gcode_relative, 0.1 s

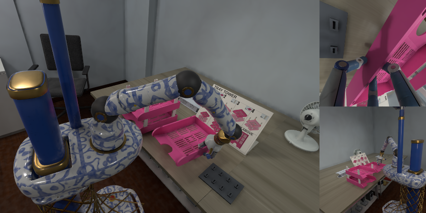R 529 -133 103, -4 45 -89, -9 89 45, 9, tips 0 -24 147, 6 4 147, -6 4 147. Base. Camera -45 -612 822, 41 72 -56, 89 -44 10

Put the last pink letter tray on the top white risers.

G91 G1 X0.0 Y0.0 Z0.0 A0.0 B0.0 C0.0 S0.0
